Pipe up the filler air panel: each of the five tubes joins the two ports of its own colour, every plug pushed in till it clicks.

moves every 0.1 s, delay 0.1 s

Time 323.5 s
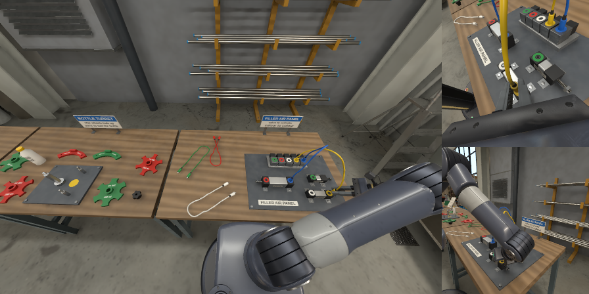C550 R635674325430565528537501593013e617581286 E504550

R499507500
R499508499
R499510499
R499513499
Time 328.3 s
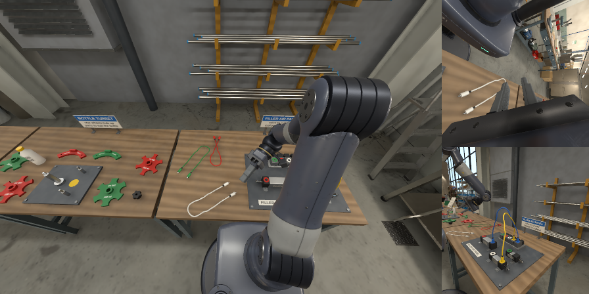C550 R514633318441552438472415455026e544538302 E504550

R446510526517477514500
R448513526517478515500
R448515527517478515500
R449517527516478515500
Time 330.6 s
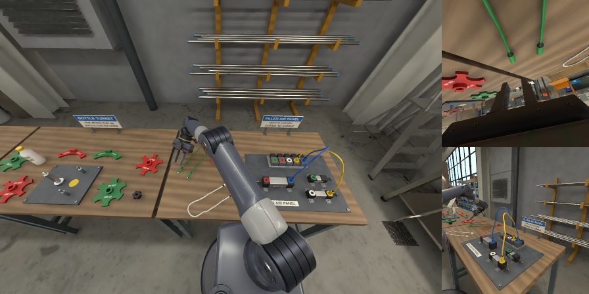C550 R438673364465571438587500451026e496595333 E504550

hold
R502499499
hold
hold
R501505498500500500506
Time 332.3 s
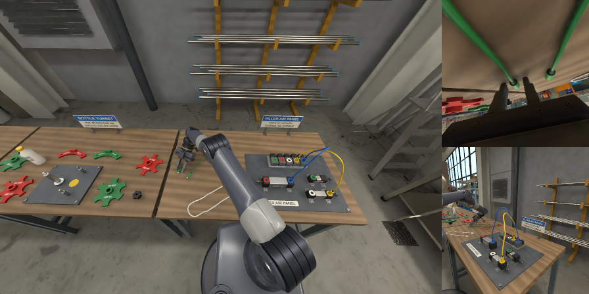C550 R438689362465570438587500451032e495606335 E504550

hold
hold
R501502499501500500468
hold
hold
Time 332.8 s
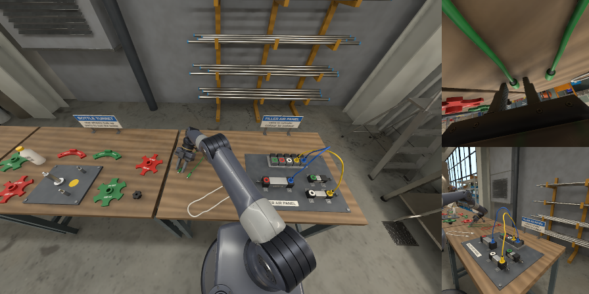C550 R438689362466571438587500451027e495605335 E504550

hold
hold
hold
R499501499
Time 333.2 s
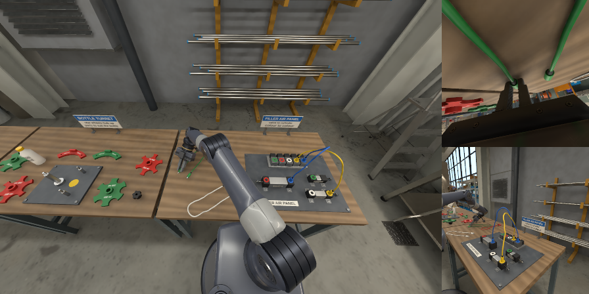C550 R438689362466571438587500451013e495605335 E504550

R500494499
R501483500500501500500
R506468504496507498500
R512457508492514496500
R519453512488521494500
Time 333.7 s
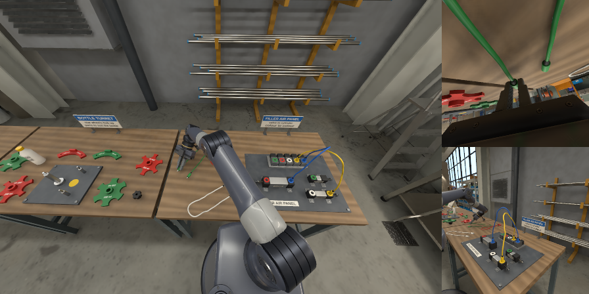C550 R440680363462569439583496445013e498596335 E504550

R523452516485526492500
R525455517484528492500
R524457517483528492500
R524460518483528493500
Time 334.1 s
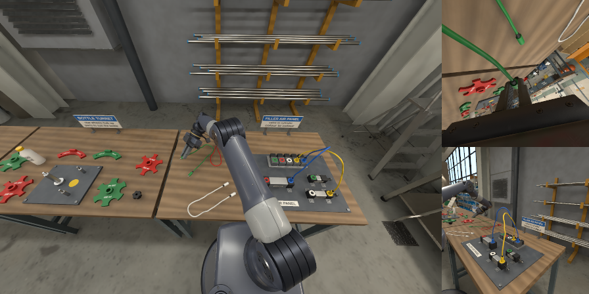C550 R449660370446561442554473420013e510582335 E504550

R524462518483528493500
R524462518483528493500
R523464517483528494500
R523465517482528494500
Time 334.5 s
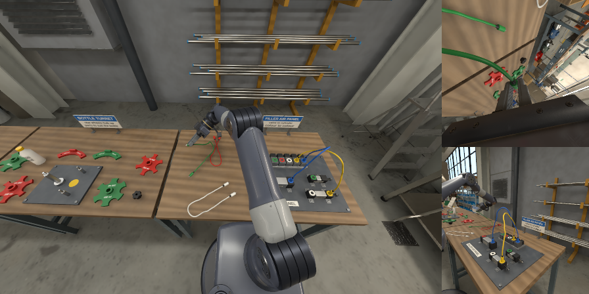C550 R459644378430554455514447416013e521571333 E504550

R524465518482528494500
R524467517482528495500
R525468516482528496500
R525468516482528497500
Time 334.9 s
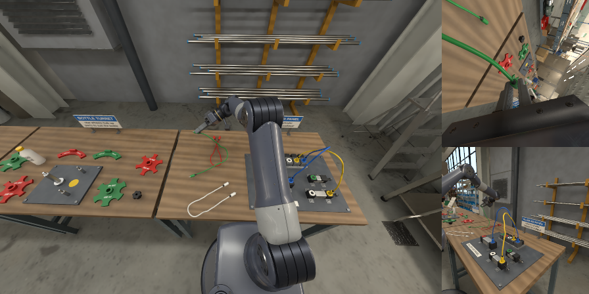C550 R469629386418551474475427437013e530560327 E504550

R525469516481527498500
R527470514481527498500
R530473513482528498500
R534476510482528499500
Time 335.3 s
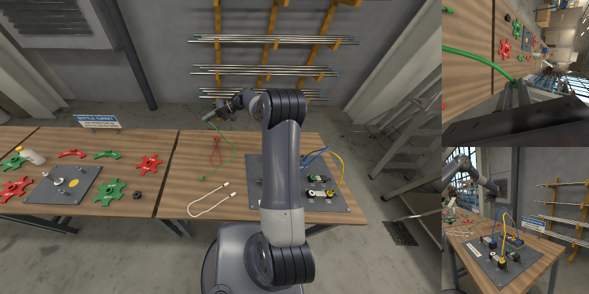C550 R481616393413549496453415475013e537550318 E504550

R537481507481529501500
R540488503481529502500
R541495499482528502500
R541503496482528503500
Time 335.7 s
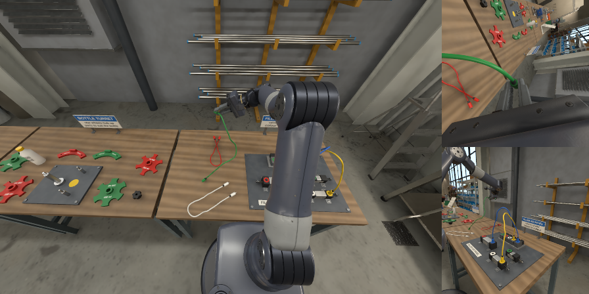C550 R497610397416550520454414521013e543542308 E504550

R540509493482528504500
R539514490482528505500
R538517488483528505500
R536519487483528506500
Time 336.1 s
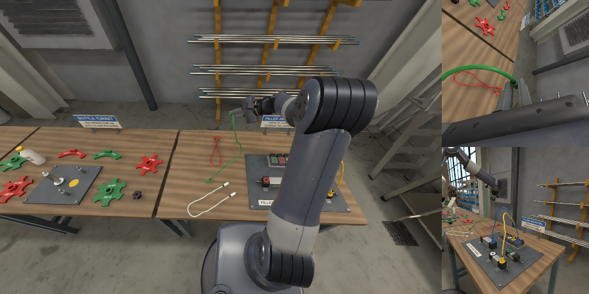C550 R515614394425553540477423559013e547537299 E504550

R536521486484529506500
R535523486484529507500
R535525485485529509500
R535526484486529509500
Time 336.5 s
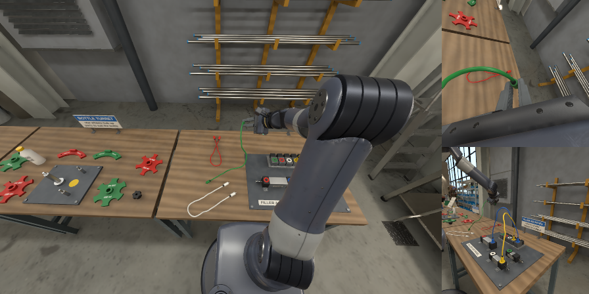C550 R530624388441558557516440578013e550534294 E504550

R535527483486529510500
R535528483487529511500
R536530482487529511500
R536532481488530511500
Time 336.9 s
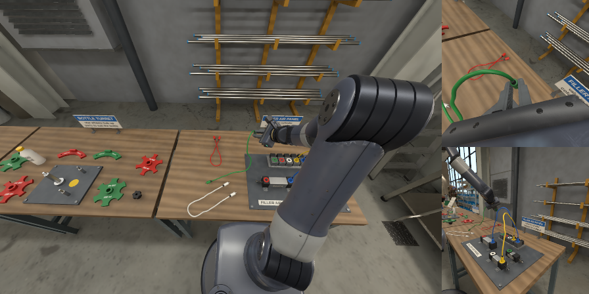C550 R544635382457561566554459574013e552534292 E504550

R535532481490529511500
R536534480490530512500
R535536479491529513500
R531536481493526511500
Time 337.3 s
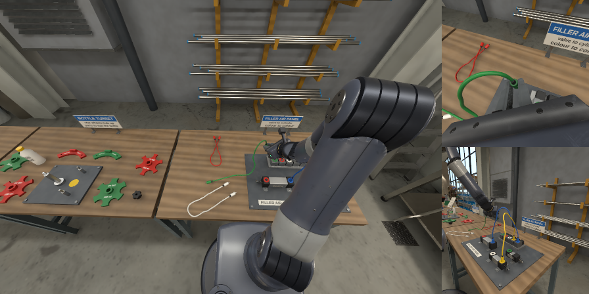C550 R562651373478567571590486541013e559538297 E504550

R527533484494523509500
R518526488496515506500
R509518493499506503500
R504509497500502501500
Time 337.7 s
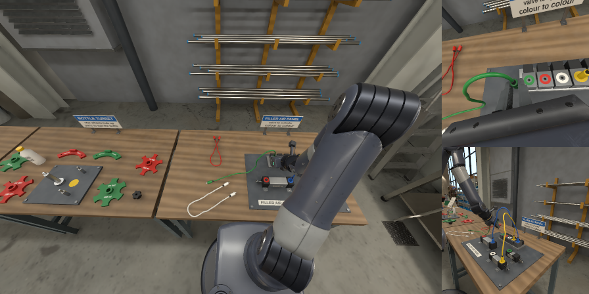C550 R572665366490570570599499515013e566544304 E504550

hold
hold
hold
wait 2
R499500500
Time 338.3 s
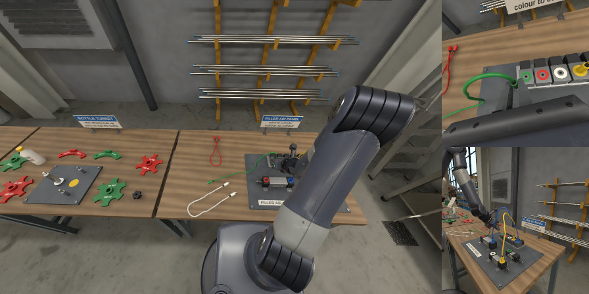C550 R572666366490570570599500514013e566544304 E504550

hold
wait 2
R503501504
R506502508
R509504511499500500500
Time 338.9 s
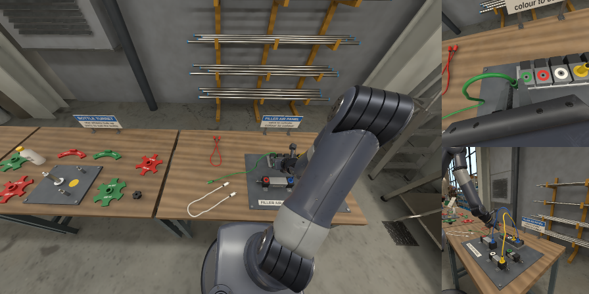C550 R573667368490570570599500514013e567545305 E504550

R511505513
R510507512
R507508508
R504507504
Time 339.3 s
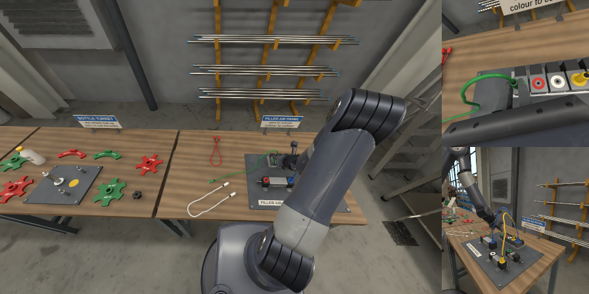C550 R577669373490571570599500514013e570549309 E504550

R501506501
R500506500
R500508499
R500510499
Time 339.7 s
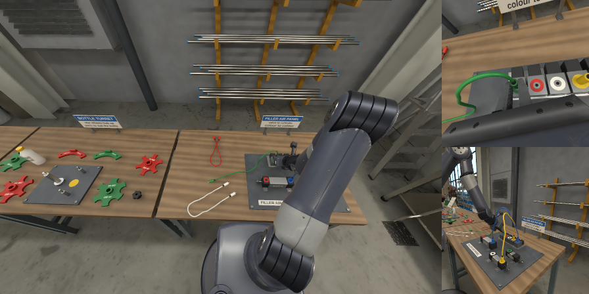C550 R577673374490571570599500514013e571551311 E504550

R500513499
R499516499
R499518499
R499518499
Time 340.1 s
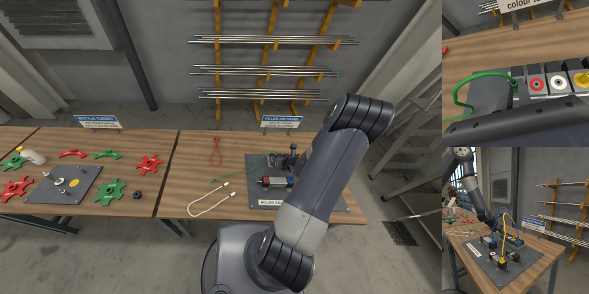C550 R578674374490569572599499514013e573554313 E504550

R499514500
R499509499
R499505499
R499502499
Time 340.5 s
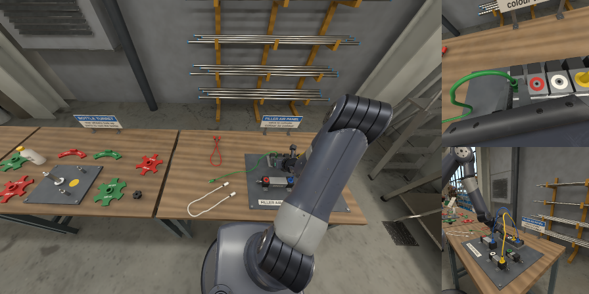C550 R578675374490569572599500514013e572553313 E504550

R499500499
R499499499
hold
hold
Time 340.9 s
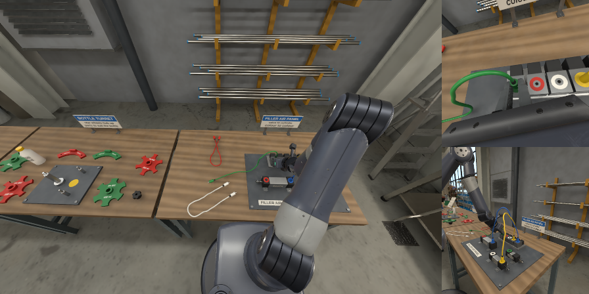C550 R577675374490571570599500514013e571552312 E504550

R500499499500500501513
hold
R500499499500500500500
hold
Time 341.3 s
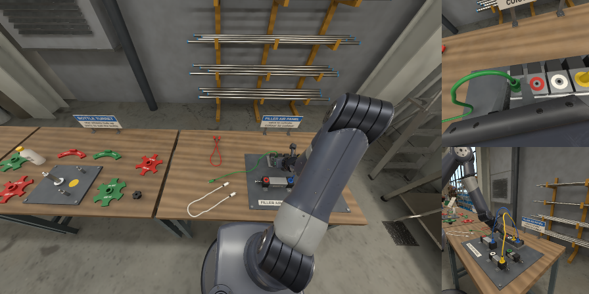C550 R578675374490571570599500514026e572552312 E504550

R500497497
R500492494
R498485488500498499500
R492479481501495497500
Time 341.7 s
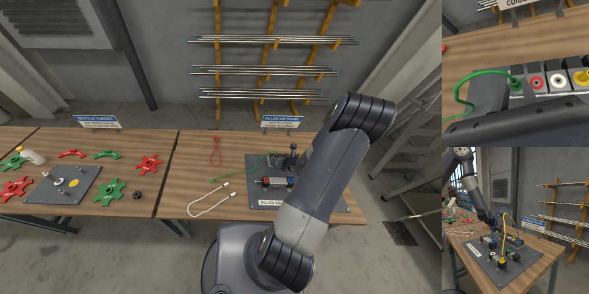C550 R577672372490571570599500514026e571549308 E504550

R483477476502489493500
R473480475503481488500
R466483476504474484500
R464487479505471482500
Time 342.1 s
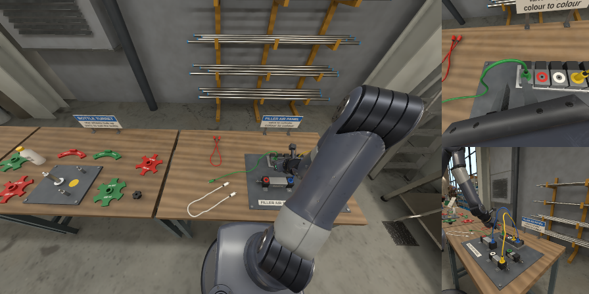C550 R568663362485570569592485535026e564540299 E504550

R464489481506469481500
R465490482507468481500
R467491483507468481500
R468492484508468481500
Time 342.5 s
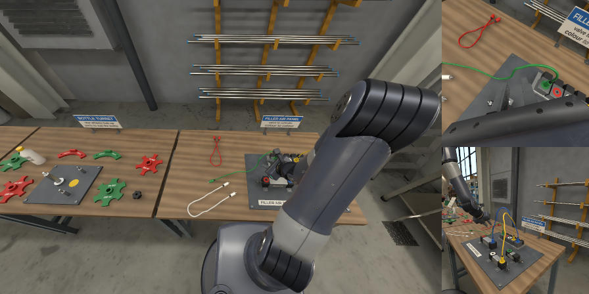C550 R553658354474570566559457569026e558536294 E504550

R469493485509468481500
R471494486509468482500
R472494487510468483500
R472494488511468484500
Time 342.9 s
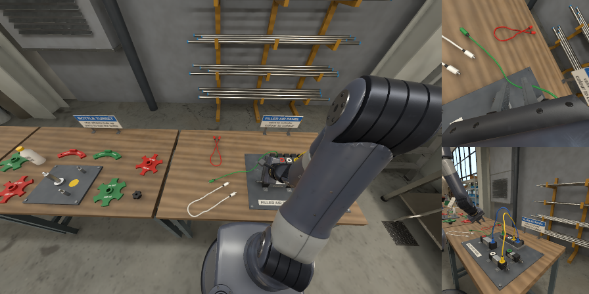C550 R540655347463571560506437578026e552533290 E504550

R472494488511468484500
R472494488511468484500
R473494489511467484500
R473495490511467485500
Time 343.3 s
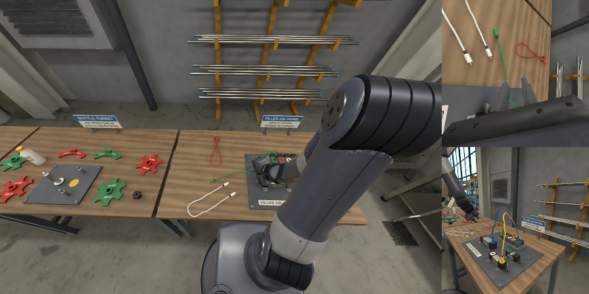C550 R527653342453572552455430556026e547531286 E504550

R473495491511467486500
R474495492512467487500
R474495494512467488500
R473496495512466489500
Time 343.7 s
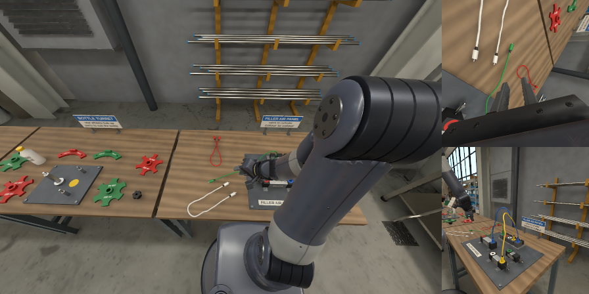C550 R515651338446575539423438512026e542529283 E504550

R473497497512466490500
R474499500512466490500
R475501502512466491500
R476504504512465492500
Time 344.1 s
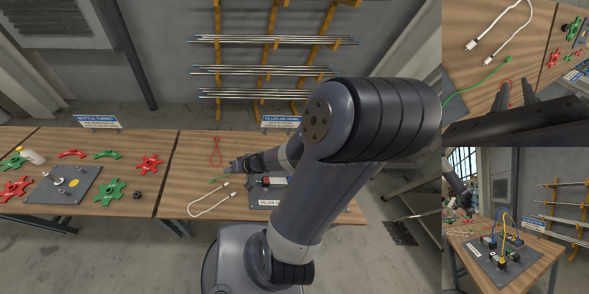C550 R503650338442578524421454459026e538530285 E504550

R477508505512465493500
R479512507512465493500
R481514508512465494500
R483516508512465495500
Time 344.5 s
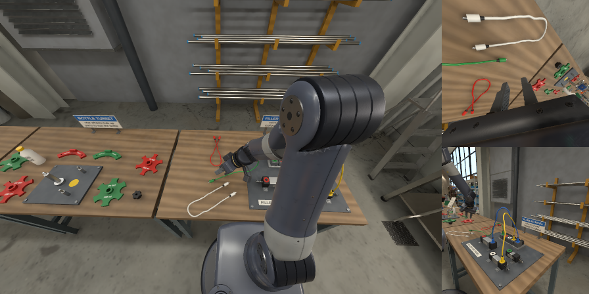C550 R494654340443582507451473417026e533534295 E504550

R485519507512464496500
R487522506511464497500
R489522506511466497500
R492520505510470498500
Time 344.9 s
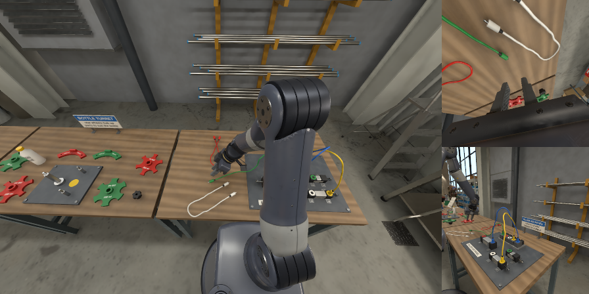C550 R487663343449585492502491400026e527542307 E504550

R495519502507478499500
R498517501504488499500
R500512500502495500500
hold
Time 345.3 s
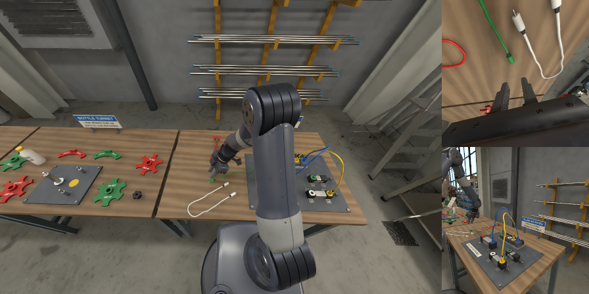C550 R485671345454588485530500405026e523547313 E504550

R501500500
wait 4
R501499499
hold
hold
R501505499500500500506
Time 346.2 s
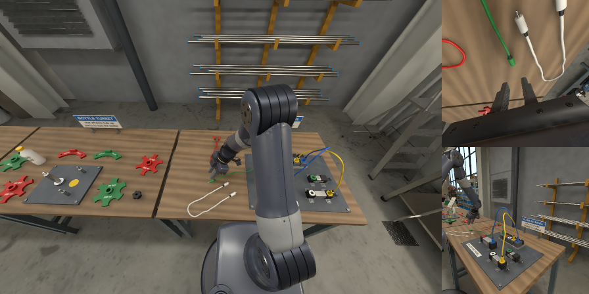C550 R485672345454587486530500405026e524548314 E504550

R501512499500500501500
R501519499500500502500
R501522499499500502500
R501523499
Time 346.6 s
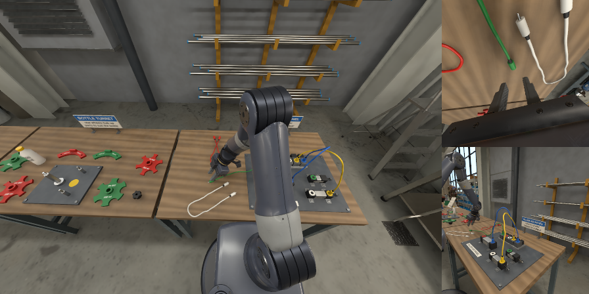C550 R485679345452586485530500405032e523553319 E504550

R502521499
R502517499
R502513499
R501509499
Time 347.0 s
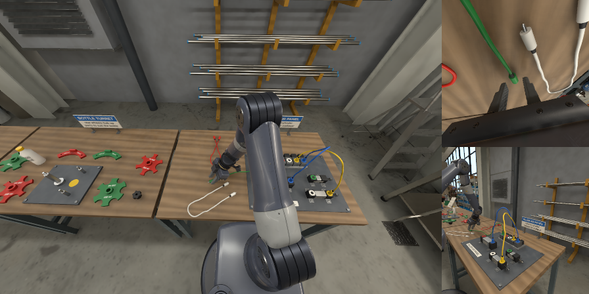C550 R485687345452586484530500405032e522559324 E504550

R501506500
R501502500
hold
hold
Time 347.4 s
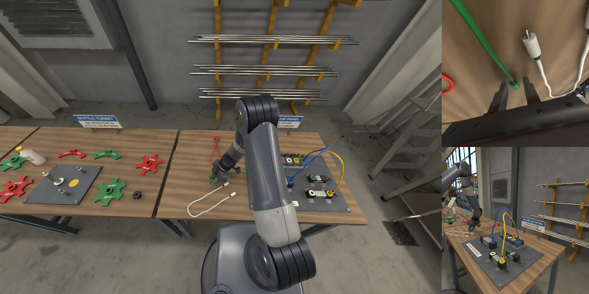C550 R486690345452586484530500405032e522560326 E504550

hold
R500500499500500500468
hold
hold
hold
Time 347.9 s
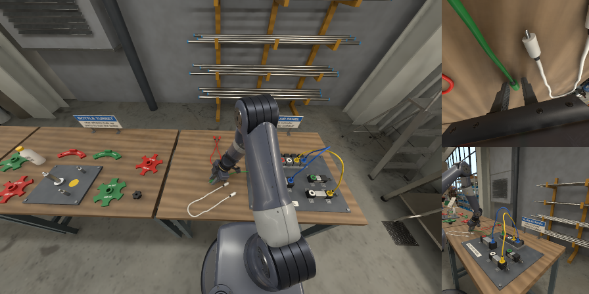C550 R485690345452586484530500405017e522560326 E504550

hold
hold
R501494500
R501486500
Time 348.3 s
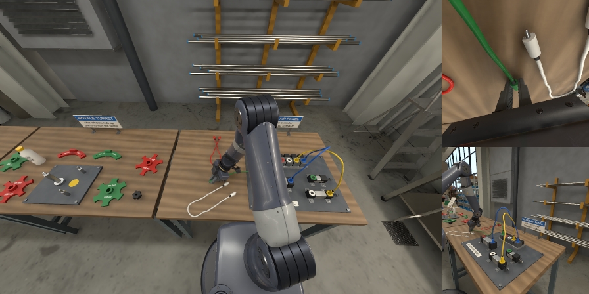C550 R485689345452586484530500405013e522560325 E504550

R504475500499504501500
R510465500496512501500
R517459501492521501500
R522459502490527501500
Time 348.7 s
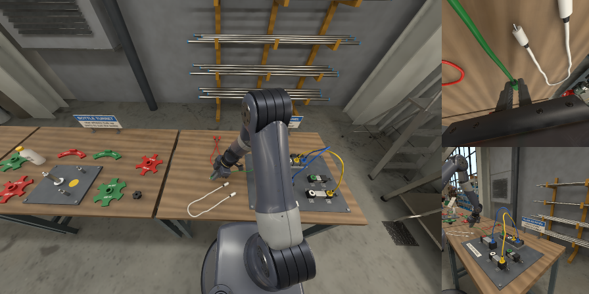C550 R490675345448585488513494401013e527549317 E504550

R526463502489530502500
R529466501488532503500
R531471499488531503500
R532475498489531503500
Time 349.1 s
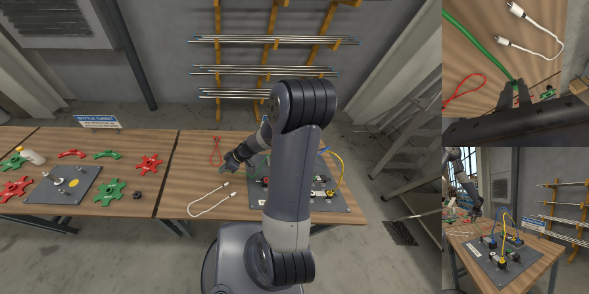C550 R502660346442582500467476409013e538539304 E504550

R533478496489531503500
R533481495489531504500
R533484494489531505500
R534486493489531506500
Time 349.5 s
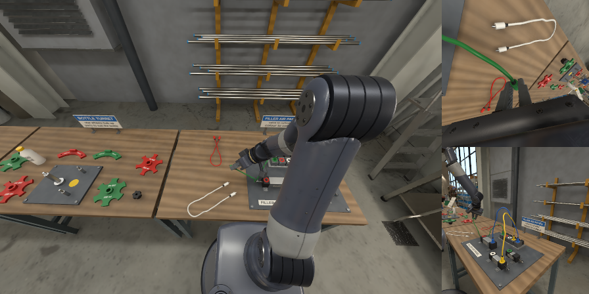C550 R516652344441579515432460439013e545533293 E504550

R534488493489532506500
R533490492490531507500
R533491491491531507500
R533492491491531508500
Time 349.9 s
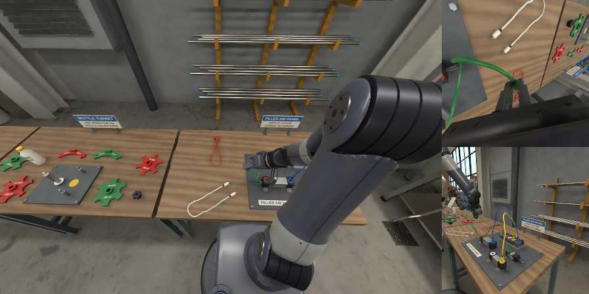C550 R531647341443576531418445484013e549530282 E504550

R533493491490531509500
R533494492491530509500
R533494491492531509500
R533495491492531510500
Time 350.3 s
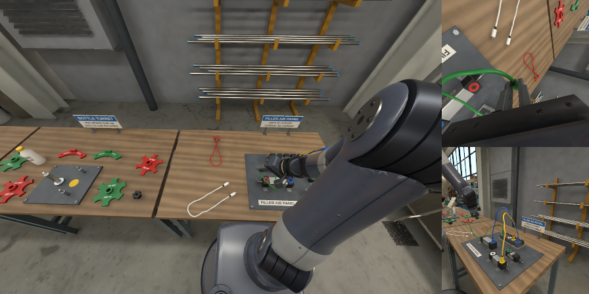C550 R546644337451574547430435530013e551528274 E504550

R533496491492530512500
R534497491493530512500
R534497491494531512500
R533498491494530513500
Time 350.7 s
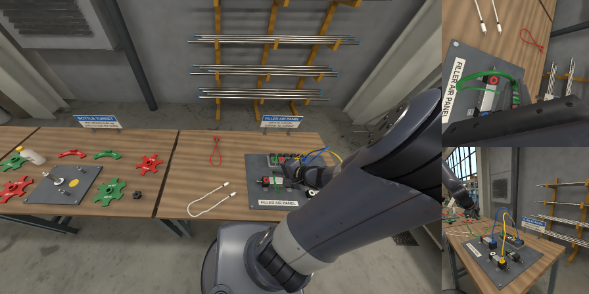C550 R560642333462571559465430562013e553528270 E504550

R534499491494530514500
R535499491495530514500
R535500492496530514500
R536501492496530515500
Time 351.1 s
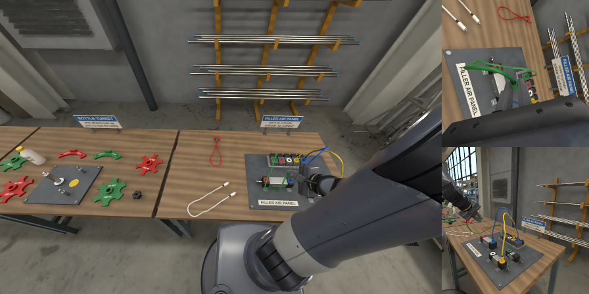C550 R576642329477569568513432573013e556528267 E504550

R536502493497529515500
R537503494498530516500
R536505495499529516500
R537507497500529516500
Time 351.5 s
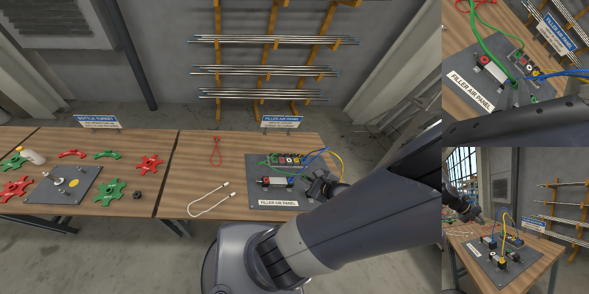C550 R592644327492567573559444558013e562529267 E504550

R538510501500530517500
R536513505501529517500
R533517511502529517500
R528520516503529517500
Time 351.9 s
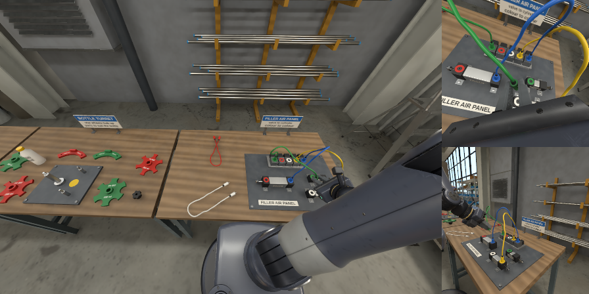C550 R608649329507566575590464523013e573533271 E504550

R523524521504529517500
R517526524505528516500
R512528525505527516500
R507528523505524514500
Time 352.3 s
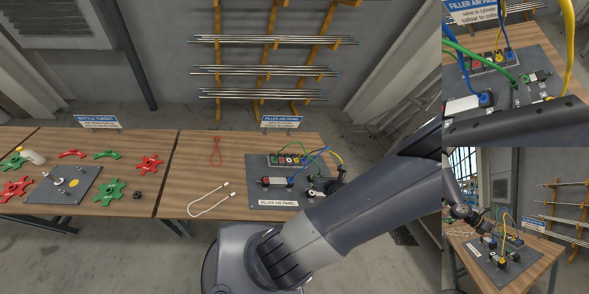C550 R616661339522565573597489481013e583542284 E504550

R503525517504518510500
R501520509503510505500
R500513504501504502500
hold
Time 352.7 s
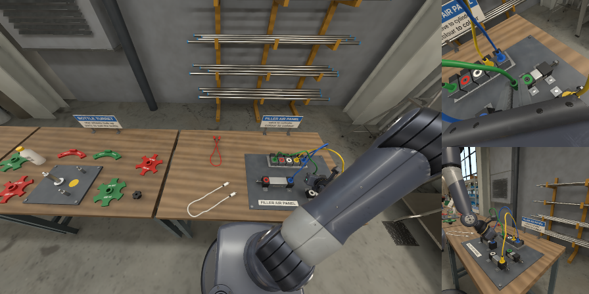C550 R617670344529564571593500463013e588549293 E504550

R499500500500500500500
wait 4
R499500500
hold
hold
hold
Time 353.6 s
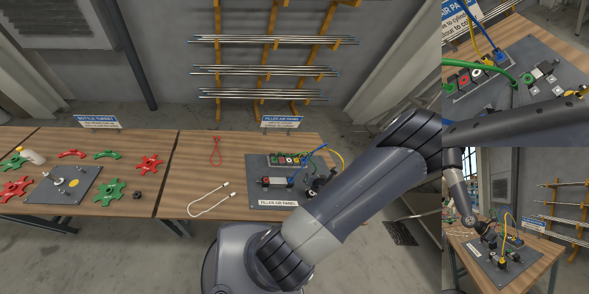C550 R617670344529564571593500463013e588550293 E504550

R504501502
R510502504
R515504506501500500500
R517505506
R515507505
